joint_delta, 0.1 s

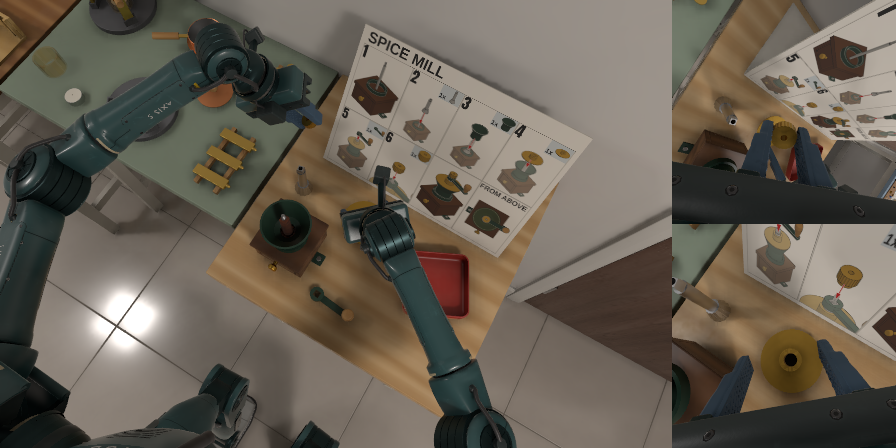R joints 67 17 -72 77 -121 64 12, 596 8 84, 38 36 -85, 69 -72 0, 71. L joints 83 32 -66 66 -93 77 57, 643 158 221, 30 -41 -86, 36 -79 50, 25. Torso joints 418. Base. Camera 304 -106 927, 27 17 -95, 52 -86 0

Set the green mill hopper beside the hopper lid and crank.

R548498519527535561510539 L500500500500500500500491 B500500500
